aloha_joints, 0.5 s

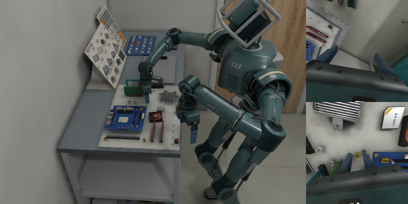R joints 76 57 -91 100 -100 79 -127, 455 -289 873, 0 0 -100, 15 99 0, 32. L joints 105 58 -83 108 104 -106 53, 413 262 1115, 0 0 -100, 0 100 0, 110. Torso joints 411. Base. Camera 724 1053 1916, -17 -77 -62, -97 25 -4
[1.830, 1.008, -1.446, 1.892, 1.819, -1.849, 0.928, 1.00, 1.332, 0.999, -1.592, 1.746, -1.737, 1.372, -2.224, 0.29, 0.411, 0.000, 0.000, 0.000]

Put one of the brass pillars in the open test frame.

[1.830, 1.008, -1.446, 1.892, 1.819, -1.849, 0.928, 1.00, 1.332, 0.997, -1.592, 1.742, -1.736, 1.372, -2.227, 0.00, 0.411, 0.000, 0.000, 0.000]
